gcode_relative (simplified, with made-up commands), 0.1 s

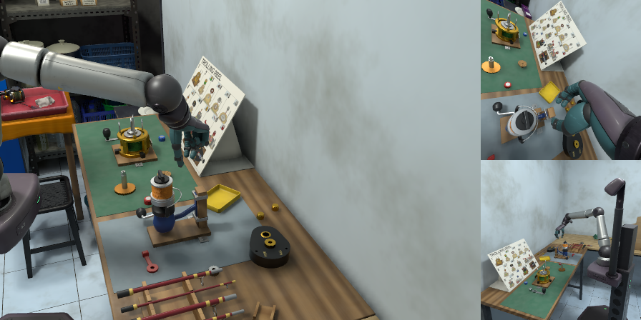R 569 -9 229, -1 0 -100, 42 91 0, 31, tips 15 24 125, 23 70 126, 7 70 125, -10 40 66, -21 39 60. Base. Camera 639 -1053 794, 5 88 -48, 100 -5 3

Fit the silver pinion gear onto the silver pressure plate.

G91 G1 X12.4 Y-26.6 Z1.3 A0.1 B0.1 C-0.5 S31.3
